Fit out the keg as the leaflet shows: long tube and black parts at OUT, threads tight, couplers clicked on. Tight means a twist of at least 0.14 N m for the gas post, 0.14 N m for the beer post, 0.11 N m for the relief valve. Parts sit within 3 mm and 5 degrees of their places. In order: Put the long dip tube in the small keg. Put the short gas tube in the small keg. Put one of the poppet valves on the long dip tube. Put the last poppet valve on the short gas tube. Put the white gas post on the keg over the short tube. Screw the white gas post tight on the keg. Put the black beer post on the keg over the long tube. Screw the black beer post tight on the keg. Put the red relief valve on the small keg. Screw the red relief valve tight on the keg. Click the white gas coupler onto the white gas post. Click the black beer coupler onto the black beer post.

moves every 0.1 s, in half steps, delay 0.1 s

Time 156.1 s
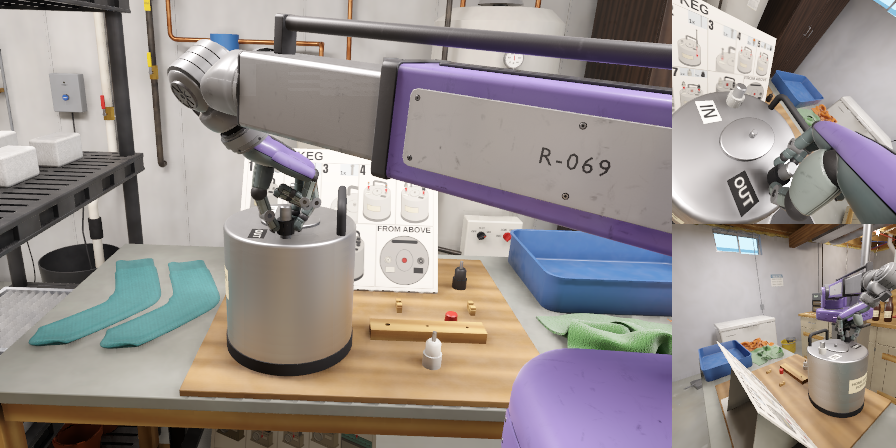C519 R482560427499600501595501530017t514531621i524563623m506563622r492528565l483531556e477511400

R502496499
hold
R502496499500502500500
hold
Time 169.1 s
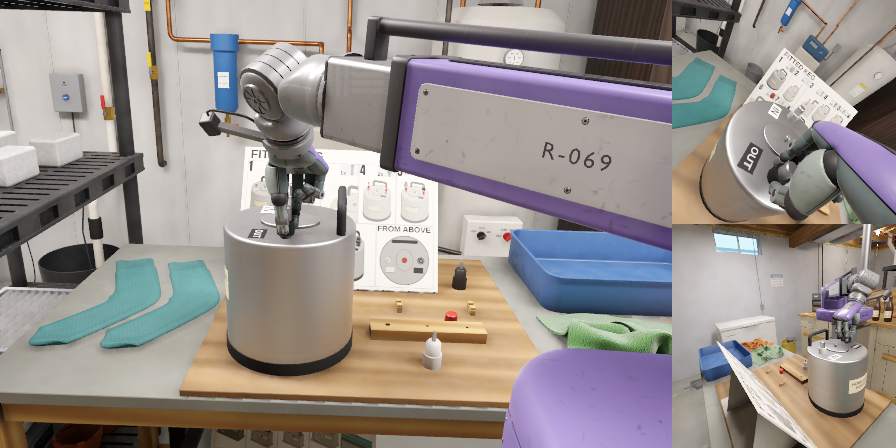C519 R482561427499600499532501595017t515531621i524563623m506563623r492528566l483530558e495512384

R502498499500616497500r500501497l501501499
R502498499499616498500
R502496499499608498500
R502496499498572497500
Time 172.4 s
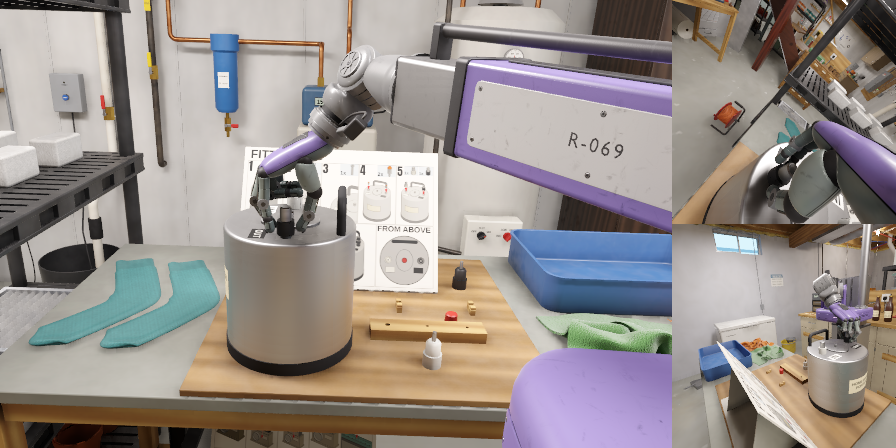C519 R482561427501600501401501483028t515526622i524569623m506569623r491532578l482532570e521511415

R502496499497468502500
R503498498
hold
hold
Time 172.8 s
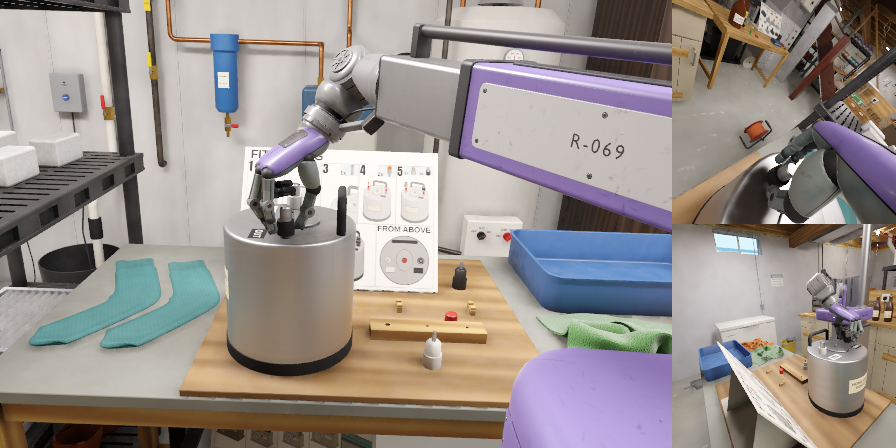C519 R482560427500600500408500461028t515526622i524569623m506569623r491532578l482532570e520512419

hold
hold
R502500499
hold
hold
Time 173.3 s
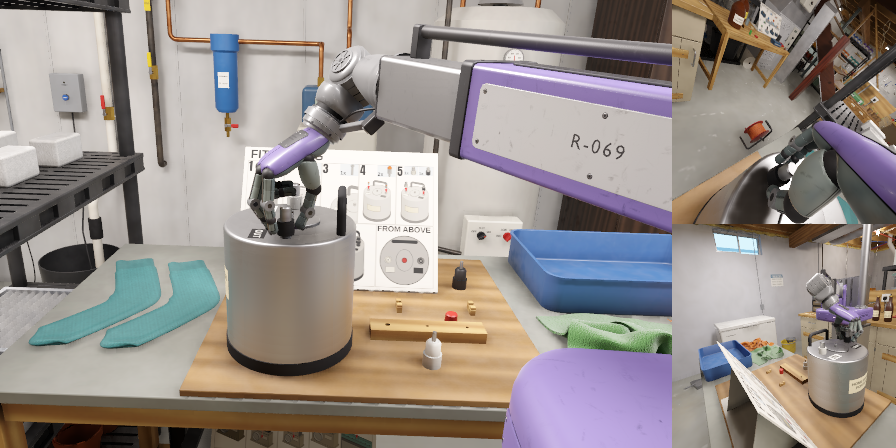C519 R482561427500600500408500461028t515526622i524569623m506569623r491532578l482532570e520512420

hold
Rt500503500i500496500m500496500
Rt500505500i500494500m500495500
R502498499500502500500t500505500i500494500m500494500
Rt500502500i500494499m500494500
R502498499500504500500i500499500m500499500
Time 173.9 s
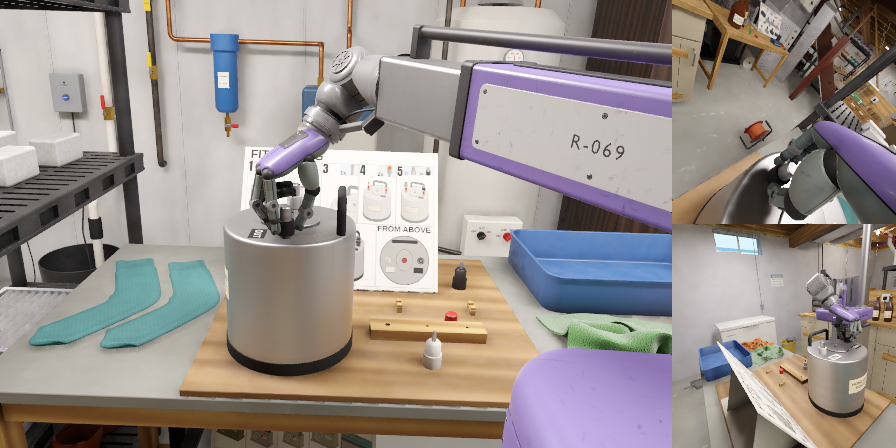C519 R482561427500600500407500462020t515529622i524564623m506564623r491532578l482532570e520512419

R502498499500506500500t500508497i499496499m500497498r500499498l501500500
R503498498500518500500t501516495i499493499m500494497r500499496l501499496
R502498499500536500500t502519493i498491498m499491496
R502498499502568499500m499491496r500499496l502499496
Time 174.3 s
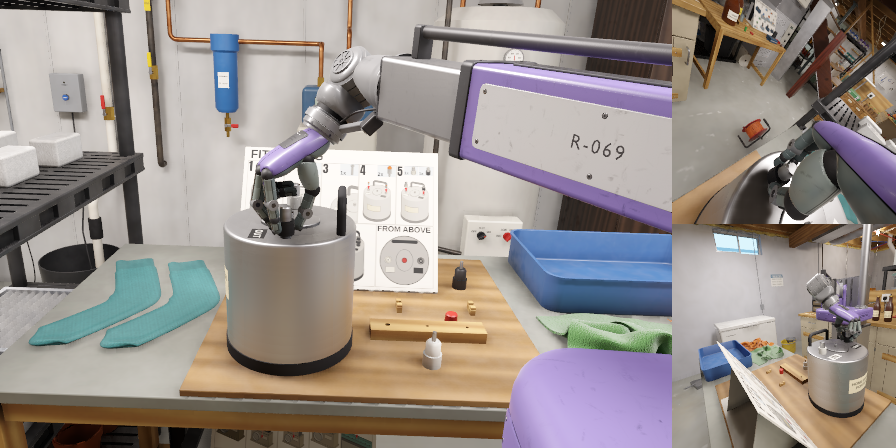C519 R482561427500600500405500470018t514531622i524563623m507563623r492531576l482532567e521512416

R502498499502596499500t503518493i498490497m499490496r500499496l502500496
R503498498503612500500r500499496l501500496
R502498499503614500500r500499496l501499496
R502498499503614500500r500499496l500499496
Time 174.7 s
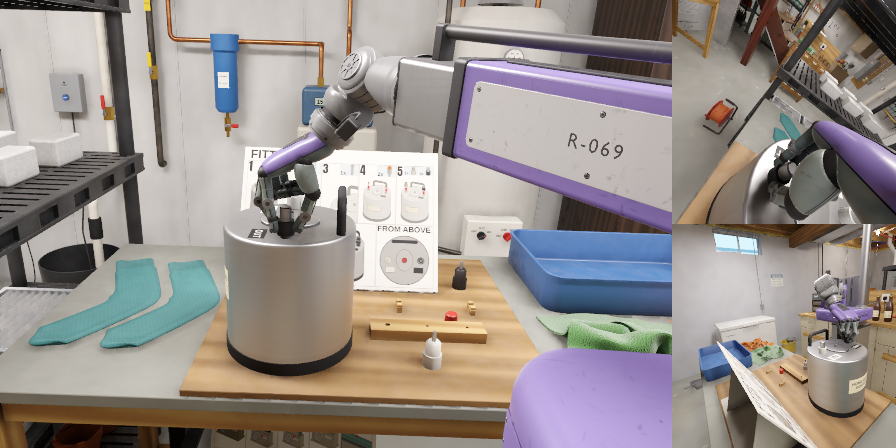C519 R482561427501600499406501533017t515531622i524563623m506562623r492530572l484531562e523512398

R502498499503614500500r500499496
R502498499503614500500r500499496l500500498
R502496499502614499500t503518494r500500496l500501498
R502496499502614499500
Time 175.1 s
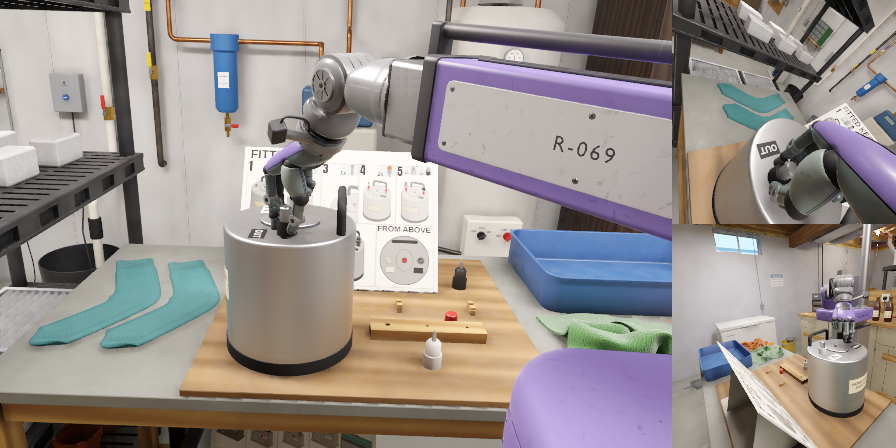C519 R482561427500600499456501590017t515531621i524563623m506562623r492528567l483530558e514512385

R502498499502616499500
R502498499502616499500r500500497
R502496499500616497500
R502496499499616496500
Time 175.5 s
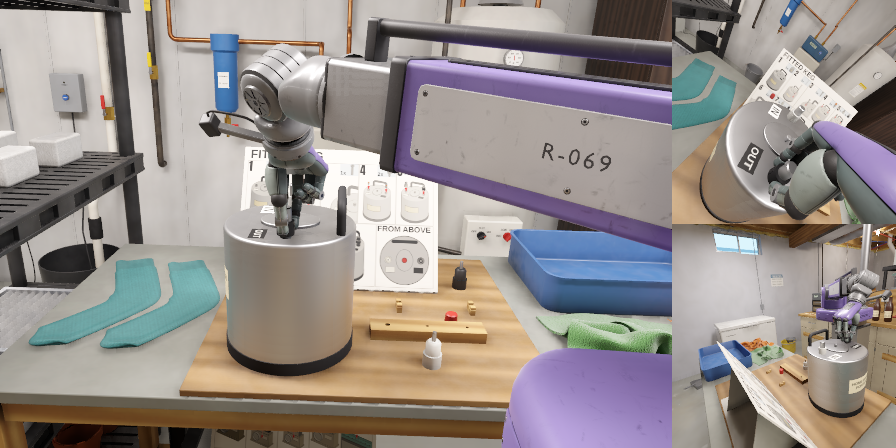C519 R482561427498600500532501595017t515531622i524563623m506563623r492529565l483531557e495512384

R502498499498616497500
R503498500499616498500
R503496500499610498500
R502496499498572497500
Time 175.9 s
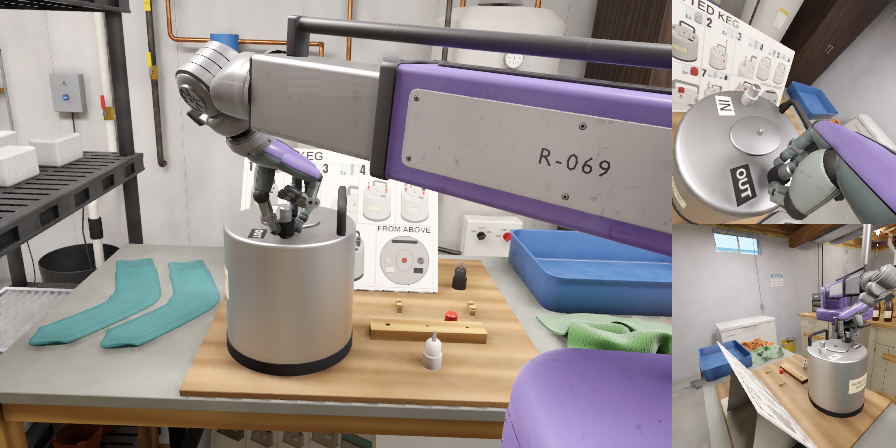C519 R482561427498600501590501544017t515531622i524563623m506562623r492529564l483531556e478512397

hold
hold
hold
hold
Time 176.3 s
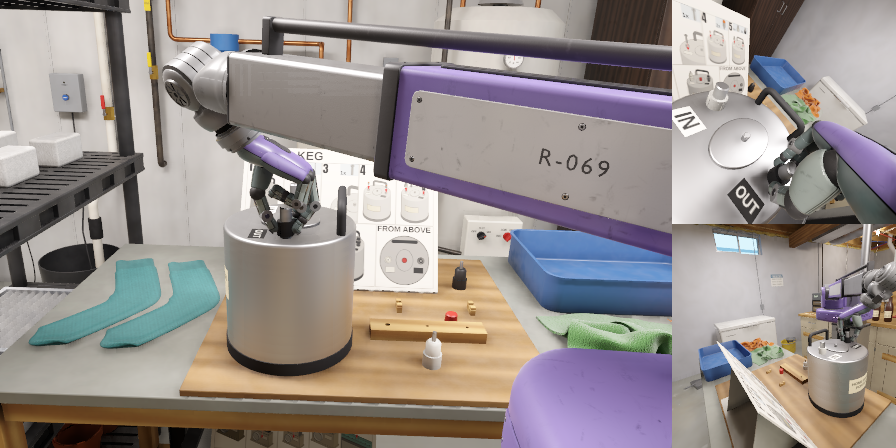C519 R482561427500600500597500524017t515531622i524563623m506562623r492529564l483531556e476512400

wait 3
Rt501509497i499495499m500495498r500500499
Rt499500500i500499500m500501500r500500501
R502496499500492500500t500499500i500501500r499500500
R502496499500476500500r500500499
R503498498501442502500t500500499i500501500m500501500r500500499
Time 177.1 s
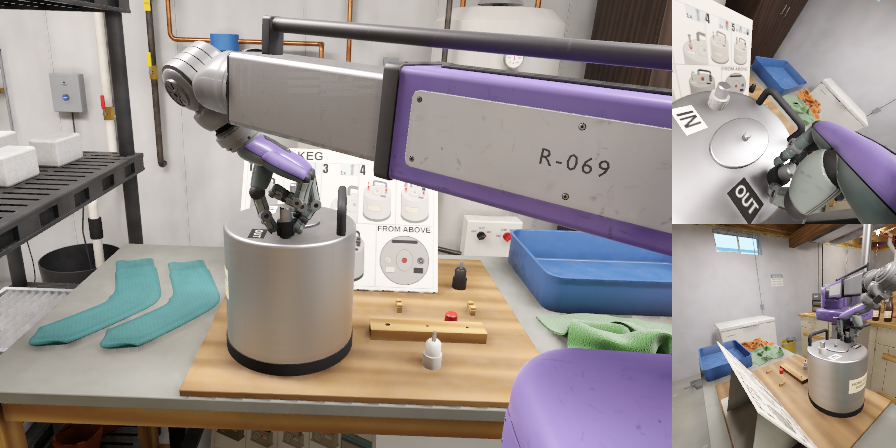C519 R482561427500600499595500530020t515529622i524564623m506564623r492528565l483531557e477511399

R503498498501408502500t500499500i500501500
R503498498500388500500t500496500i500504500m500504500
R502498499500382500500
R502498499501382502500t500498500i500502500r500500503l500500502
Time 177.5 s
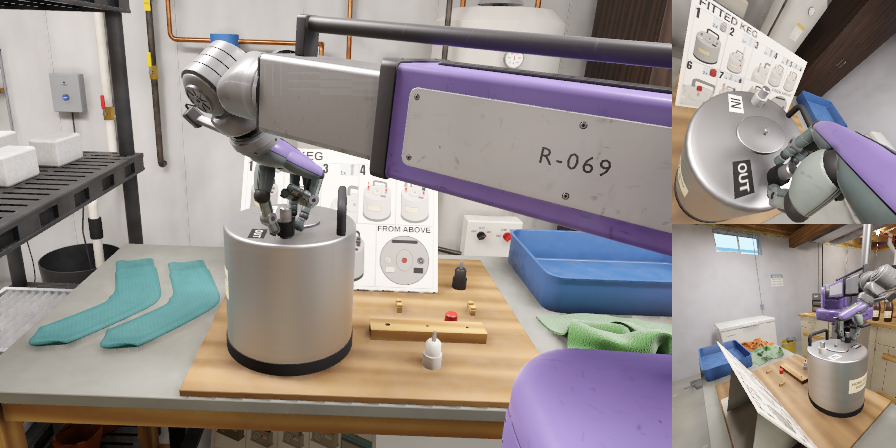C519 R482561427501600498554501584027t515526622i524568623m506568623r492528565l483531557e490512387

R503498498502382503500r500499505l500499506
R504498499502382503500m501501500r499502509l500500509
R503498500501382502500l500500507
R503498500501382502500i500501500r500501504l500502507
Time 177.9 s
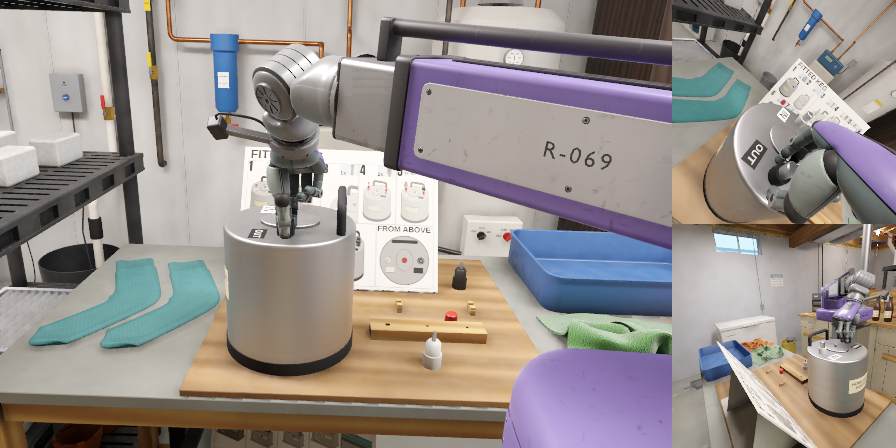C519 R482561427502600499477501597028t515526622i524568623m506569623r491530574l483531565e510512384

R503496500500382503500r500501503l500501505
R503496500501382504500r500501503l499501504
R503496500499382506500
R503496500498380504500l500501502
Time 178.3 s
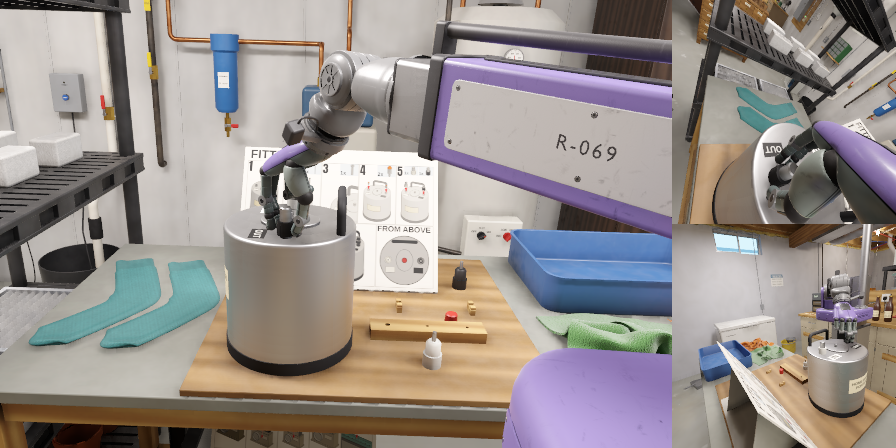C519 R482561426502600500414501551029t515526622i524569623m506569623r492531578l482532570e523512395

R501496502497382502500
R501496502498380501500
R501498502497390502500
R503496500497426502500
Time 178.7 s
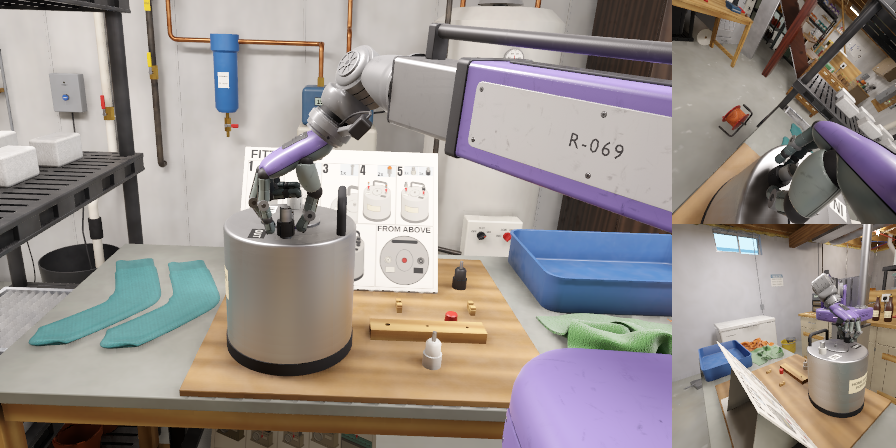C519 R482561427501600501403501475029t515526622i524569623m506569623r491531578l482532570e521512415

R503498500497468502500
hold
R502498499
hold
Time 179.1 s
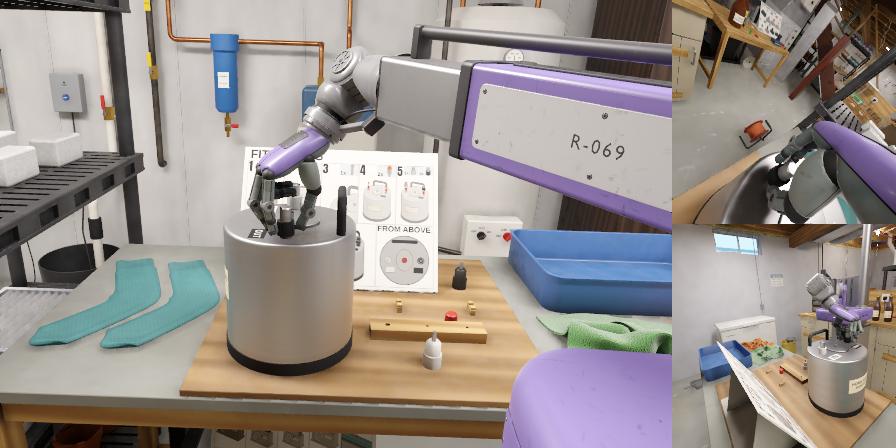C519 R482561427500600500408500461029t515526622i524569623m506569623r491531578l482532570e520512419

Rt500504500i500497500m500496500
Rt500505500i500495500m500494500
Rt500505500m500494500
R502498499500502500500t500499500i500495500m500494500
Rt500499500i500495500m500499500
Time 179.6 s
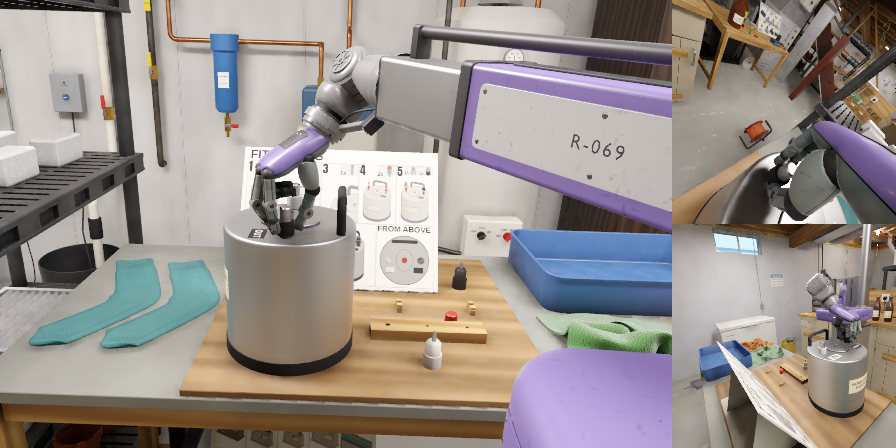C519 R482560427500600500408500462021t515529622i524565623m507564624r491531578l482532570e520512419

R502498499500504500500i500495499m500500499
R503498498500512500500t501508498i499498500m500495498r500500499
R503498498500526500500t501514496i499497499m499492497r500499496l501499496
R503498498500552500500i499496499l502499496
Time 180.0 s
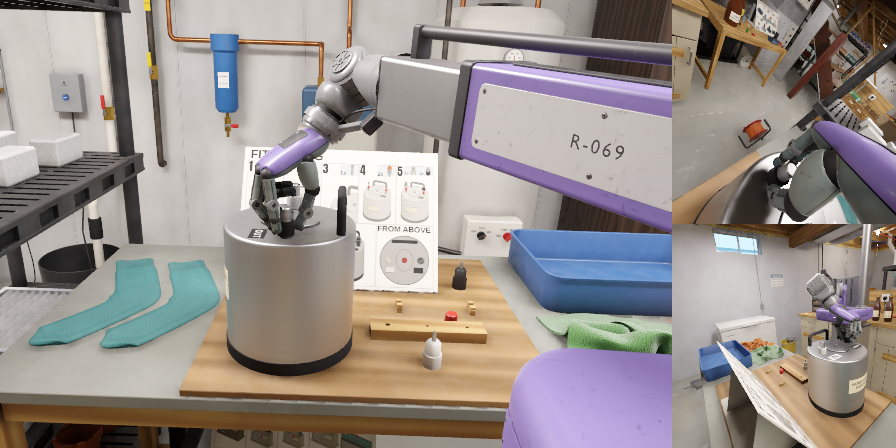C519 R482561427500600500406500467019t515529622i524563623m507563623r491531578l482532570e521512417

R502498499502582499500t502513496i499494499m499492497r500499496l502499496
R502498499502604499500t502513496m500492497r500499496l502500496
R502498499503614500500t503515495i498493498m500491497r500499496l501499496
R503498498503616500500t503517494i498492498m500490496r500499496l501499496
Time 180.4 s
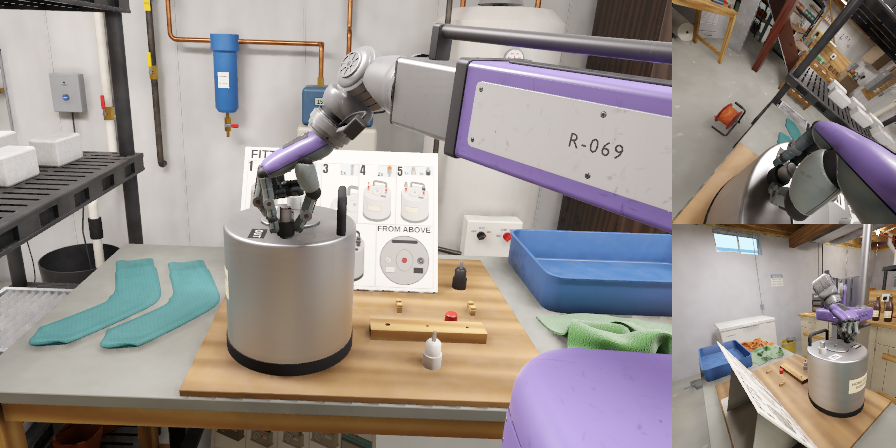C519 R482561427501600499403501523017t514530622i524562623m506562623r492530573l484531564e524512401

R503498498503614500500r500499496l500499496
R502498499503616500500r500499496
R500498497503616500500i499491498r500499496l500500498
R500498497502614499500r500499496l500501498
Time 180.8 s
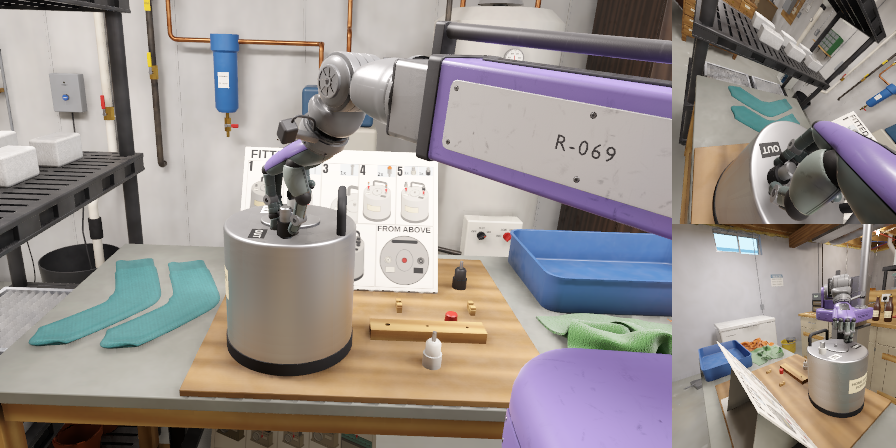C519 R482561427500600499448501585017t515531621i524563623m506562623r492528569l483530559e515512386

R502498499502614499500
R502498499502616499500
R502498499502618499500r500501498
R502498499500618497500
